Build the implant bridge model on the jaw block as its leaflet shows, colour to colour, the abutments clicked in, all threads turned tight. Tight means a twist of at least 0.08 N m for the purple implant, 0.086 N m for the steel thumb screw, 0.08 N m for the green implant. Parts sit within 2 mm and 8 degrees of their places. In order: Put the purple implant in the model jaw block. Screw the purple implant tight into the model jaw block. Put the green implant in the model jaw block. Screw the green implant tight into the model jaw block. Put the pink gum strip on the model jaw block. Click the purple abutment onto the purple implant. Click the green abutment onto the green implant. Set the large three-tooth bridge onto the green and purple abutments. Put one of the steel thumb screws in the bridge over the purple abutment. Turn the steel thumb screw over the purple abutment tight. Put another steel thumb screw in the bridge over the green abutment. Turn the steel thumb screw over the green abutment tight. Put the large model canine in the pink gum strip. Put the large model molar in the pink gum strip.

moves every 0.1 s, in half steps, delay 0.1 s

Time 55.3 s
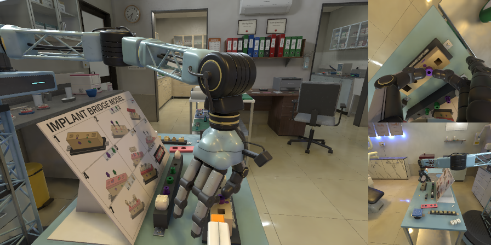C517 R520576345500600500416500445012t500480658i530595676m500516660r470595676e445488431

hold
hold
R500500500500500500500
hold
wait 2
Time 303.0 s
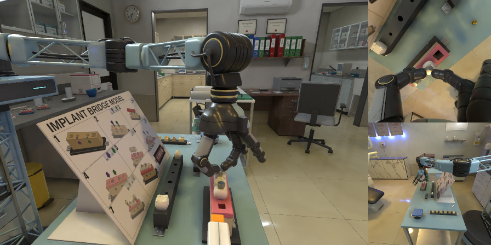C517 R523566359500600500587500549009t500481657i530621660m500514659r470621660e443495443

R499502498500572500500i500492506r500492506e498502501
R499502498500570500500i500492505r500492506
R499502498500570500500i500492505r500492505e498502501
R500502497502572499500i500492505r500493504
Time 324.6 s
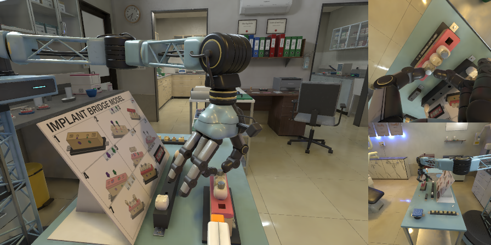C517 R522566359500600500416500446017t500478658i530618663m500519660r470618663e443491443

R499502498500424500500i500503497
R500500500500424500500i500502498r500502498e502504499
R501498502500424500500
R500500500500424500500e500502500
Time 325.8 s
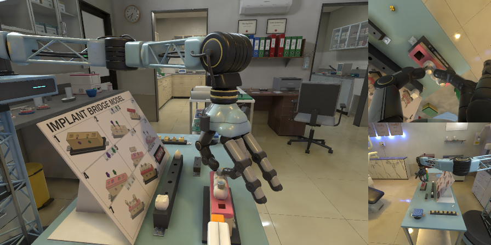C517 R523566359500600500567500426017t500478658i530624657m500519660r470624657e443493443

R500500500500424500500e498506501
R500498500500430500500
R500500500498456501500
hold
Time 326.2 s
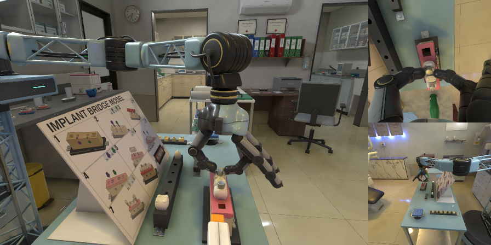C517 R523566359500600500596500473017t500478658i530624657m500519660r470624657e443493443

hold
hold
R499500498500502500500t500502500m500498500
R499500498500506500500t500505500m500495500
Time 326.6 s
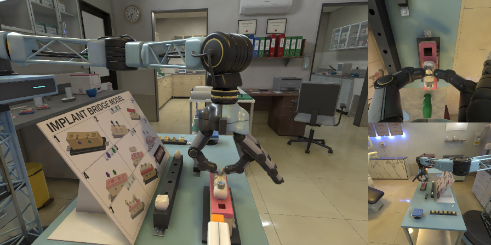C517 R523566359500600500598500479017t500478658i530624657m500519660r470624657e443493443

R499500498500512500500t500505500m500495500
R500500500500522500500t500501500m500495500
R500500500502544499500t500499499m500498500e500500500
R500500500502562499500t500501498i500499501m500497498r500499502
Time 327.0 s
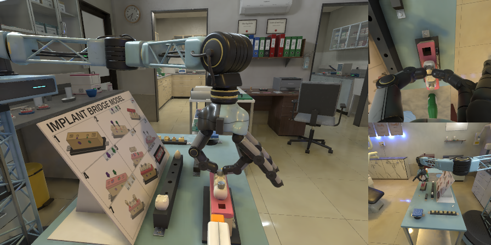C517 R523566359500600500594500466010t500481659i530624657m500514661r470624657e443492443

R499502498500570500500t500503498i500493506m500496497r500495504e498506501
R499502498500570500500r500493506
R497504500500570500500t500503499i500492506r500492506e502502499
R499502498500570500500i500492506m500497499r500492506
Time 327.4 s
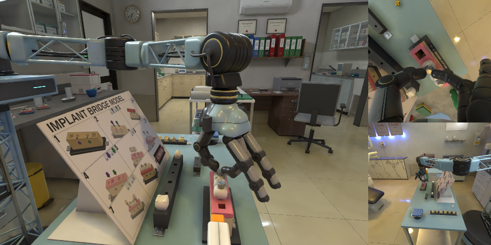C517 R522566358500600500565500424009t500481657i530618662m500513659r470619661e443493443

R500502500500570500500i500492506r500492506e500500500
R500502500500570500500i500492505r500492505
R498504501500572500500i500494504r500492505e498502504
R498504501500572500500i500496503r500493505
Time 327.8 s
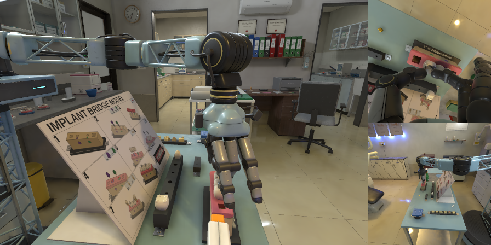C517 R522566358500600500517500401008t500482657i530608669m500513659r470609668e443492443

R500504500500570500500i500496502r500495503e498504501
R500504500500570500500i500498501
R497504500500570500500e498500504
R498504501500570500500i500498501
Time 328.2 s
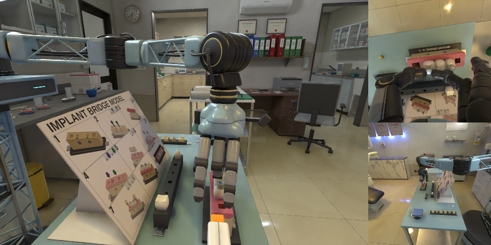C517 R522566359500600500464500407008t500482657i530604672m500513659r470603672e443491443

R500504500500572500500e498506501
R500504500500572500500
R500504500500570500500e498504501
R500504500500570500500
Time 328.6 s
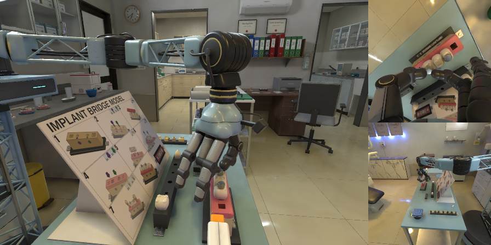C517 R522566359500600500421500438008t500482657i530603673m500513659r470603672e443491443

R500504500500570500500
R500504500500570500500e500502500
R500504500500570500500
R500504500500572500500e500504500
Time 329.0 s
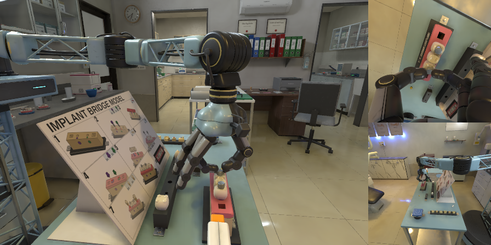C517 R522566359500600500401500486008t500482657i530603673m500513659r470603672e443491443

R498504501500572500500
R500504503500566500500e498500504
R500504500500540500500
R500504500500514500500
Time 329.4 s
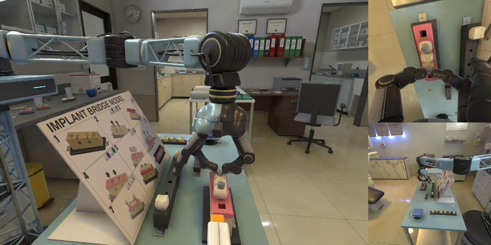C517 R522566359500600500407500536008t500482657i530603673m500513659r470603672e443490444

hold
hold
R500504500500496500500
R499504498500494500500t500501500m500499500
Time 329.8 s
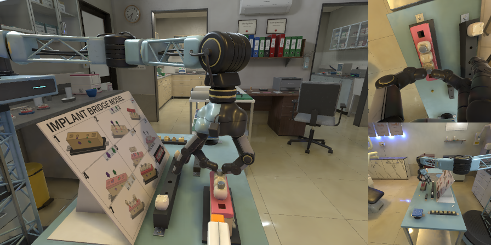C517 R522566359500600500408500538008t500482657i530603673m500513659r470603672e443490444

R499504498500492500500t500499500m500501500
R500504500500490500500
R500502500500482500500t500498500m500502500
R500502500500472500500e500504500
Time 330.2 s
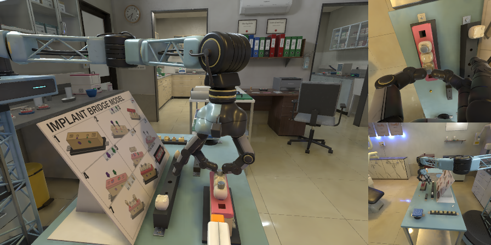C517 R522566359500600500405500532009t500481657i530603673m500514659r470603672e443490444

R500502497500454500500t500497500m500503500
R500500497500438500500e500506497
R500498500500432500500t500498500i500501499r500501499
R500502500500432500500t500500501i500511493m500502501r500511493e498506501
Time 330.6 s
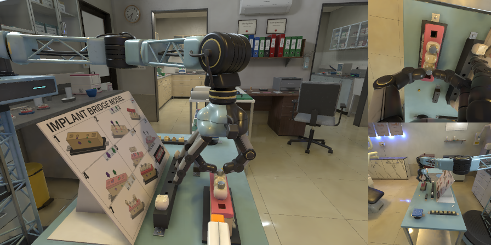C517 R522566359500600500400500495015t500479657i530602673m500517659r470603672e443491444

R500500500500432500500i500516490m500502501r500514491
R500500497500432500500i500516489r500513491e500504497
R502500499500432500500i500511492r500510493
R500502500500432500500i500505495r500508494e500504500
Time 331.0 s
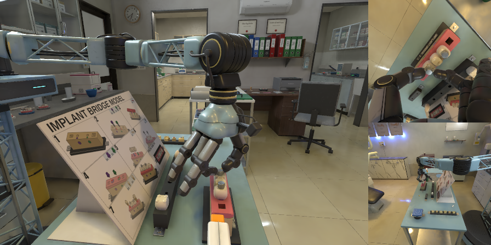C517 R522566359500600500415500447017t500479658i530619662m500518660r470617663e443491443

R500500500500432500500i500504496r500506495
R499500498500432500500i500503497e500500500
R500498500500432500500e500502500
R500500500500432500500
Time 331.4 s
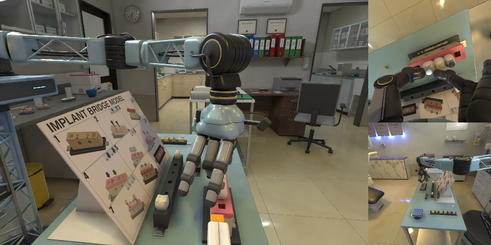C517 R522566359500600500453500412017t500479658i530624658m500519660r470624657e443491443

R500500500500432500500e500502500
R500500500500434500500
R502502499500432500500e500508497
R503502500500436500500m500501501
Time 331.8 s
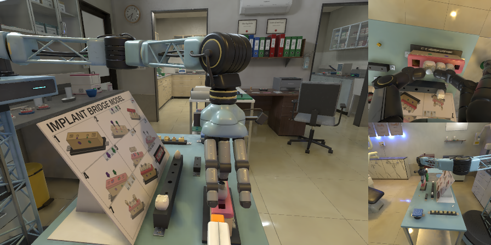C517 R522566359500600500502500400017t500479658i530624657m500518660r470624657e443492443

R499502498500462500500
R497500500500488500500
hold
hold
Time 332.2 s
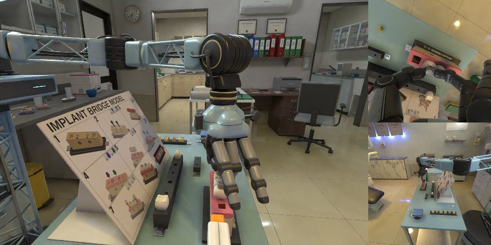C517 R522566359500600500526500404017t500479658i530624657m500519660r470624657e443492443

R500500500t500502500m500498500
R500502500500502500500t500505500m500495500
R500502500500504500500t500505500m500495500
R500500500500508500500t500499500m500495500
R500500497500512500500t500501499m500496498
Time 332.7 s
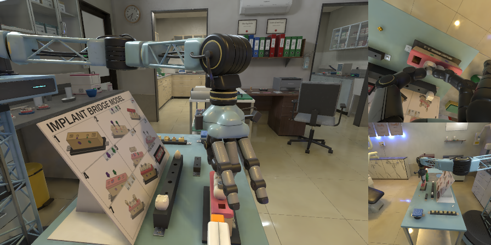C517 R522567359500600500525500403011t500481658i530624657m500516661r470624657e443492443

R500502497500520500500t500506496i500495504m500489493r500495504
R500500500500540500500t500512494i500493506m500483489r500493506e500502500
R500500500500560500500t500513493i500492506m500482488r500492506
R500500500500568500500t500513493i500492506m500481489r500492506e500500500
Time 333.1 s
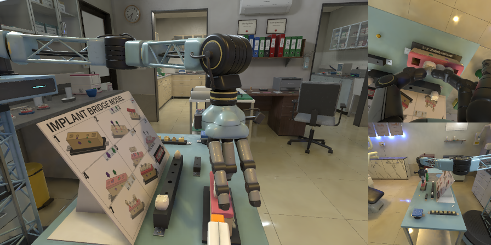C517 R522567359500600500507500400009t500482657i530620660m500513659r470621660e443492443

R497500500502570499500i500492506r500492506e502502499
R497502500502570499500i500492505r500492505
R497502500500570500500i500492505r500492505e502498499
R497502500500572500500i500492505r500492505e502502499
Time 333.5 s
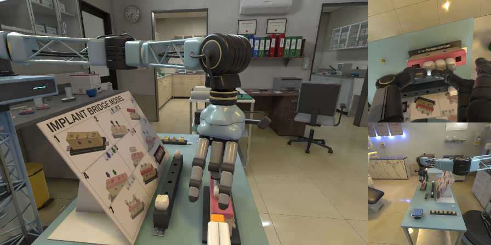C517 R522567359500600500457500410008t500483657i530610668m500514660r470611667e443491443

R499502498500572500500i500492505r500492505
R497502500500570500500i500492504r500492504e502500499
R497502500500570500500i500492504r500491504
R500502500500570500500e498506501
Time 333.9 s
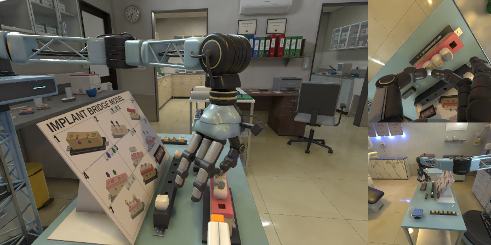C517 R522566359500600500417500444008t500483657i530601673m500513660r470601673e443491443

R500502500500570500500
R499502498500572500500e500498500
R497504500500572500500
R498504501500570500500e498504504
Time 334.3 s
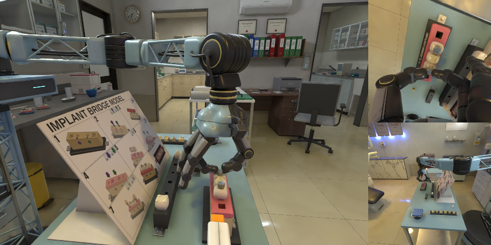C517 R522566359500600500400500494008t500483657i530595676m500514660r470595676e443491444

R500506500500566500500
R499506498500542500500
hold
hold
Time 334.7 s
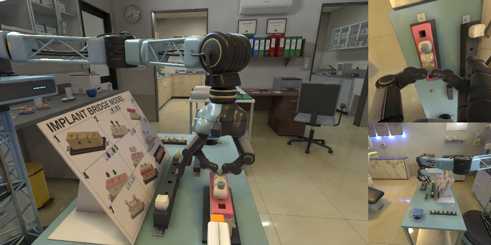C517 R522566359500600500407500537008t500483657i530595676m500514660r470595676e443490444

R499504498t500509496m500485492
R499502498t500503499m500494498
Rt500499500m500500501
Rm500501500
Rt500499500
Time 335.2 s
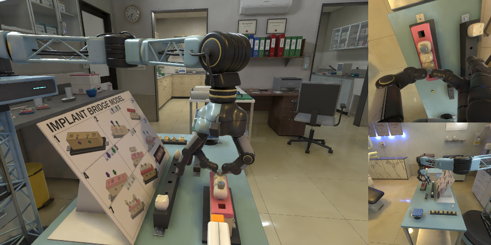C517 R522566359500600500407500538008t500482657i530595676m500514660r470595676e443490444

Rt500498500m500502500
Rt500496500i500502499m500504500r500502499
Rt500494500i500511494m500507500r500511495
Rt500496501i500517491r500516491
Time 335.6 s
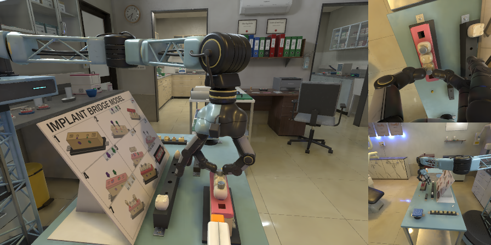C517 R522566359500600500407500538014t500479657i530596675m500517660r470596675e443490444

Rt500499501i500516490m500503500r500516490
Rt500501501i500516489m500499500r500515490
Rt500502500i500513490
R500500500500496500500r500508494
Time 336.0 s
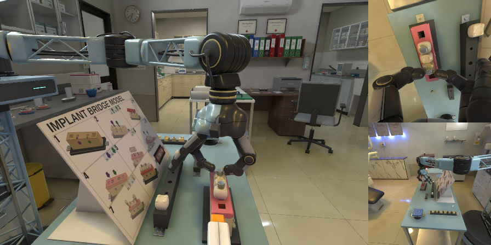C517 R522566359500600500407500537020t500477658i530618663m500520660r470616663e443490444

R500500500500492500500i500504496r500507495
R500500500500490500500i500502498e498508501
R500500500500484500500
R499500498500474500500i500501499
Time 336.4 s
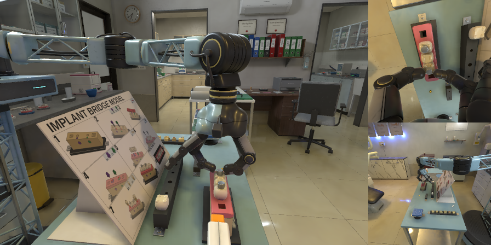C517 R522566359500600500405500531018t500478658i530624658m500519660r470624657e443491444

R499500498500456500500e500500500
R499500498500440500500
R500500500500432500500e502500499
R500500500500432500500e502502499
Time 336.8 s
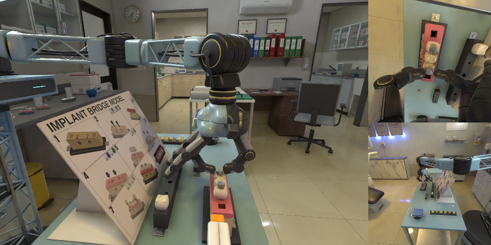C517 R522566359500600500400500495018t500478658i530624657m500519660r470625657e443491444

R499500498500432500500e500506500
R502498499500432500500
R500500500500432500500e500502500
R500500500500432500500
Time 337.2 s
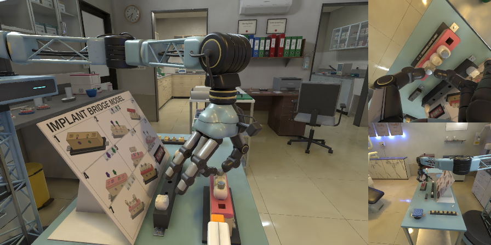C517 R522566359500600500416500446018t500478658i530624657m500519660r470625657e443491444

R499500498500432500500e502506496
R502498499500432500500
R502502499500434500500e502502496
R500502500500434500500
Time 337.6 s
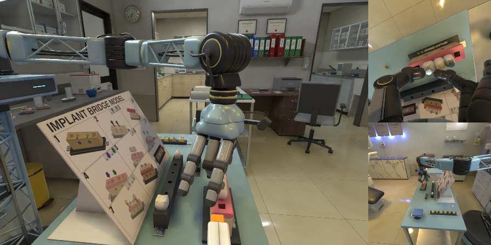C517 R522566359500600500453500412018t500478658i530624657m500519660r470625657e443491443

R500500500500432500500e500502500
R500498500500432500500
R502502499500432500500e502504496
R500502500500436500500
